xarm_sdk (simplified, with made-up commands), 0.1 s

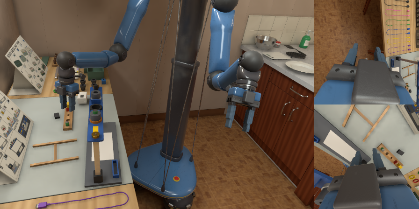R 611 -264 195, 10 1 -99, 12 -99 0, 36. L 541 465 363, 56 14 -81, 47 -87 18, 51. Base. Camera 1248 516 813, -76 -38 -52, -49 87 8
right.set_servo_cartesian([610.7, -263.5, 195.1, -179.9, -6.1, 7.0])
right.set_gripper_position(323)
left.set_servo_cartesian([540.5, 465.1, 363.3, 167.7, -33.5, 35.1])
left.set_gripper_position(465)
base.move(0.0, 0.0, 0.0)

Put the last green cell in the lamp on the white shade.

right.set_servo_cartesian([593.1, -297.8, 159.4, -180.4, -8.2, 4.6])
left.set_servo_cartesian([540.7, 465.3, 363.1, 167.7, -33.5, 35.1])
base.move(0.1, -0.2, 0.0)
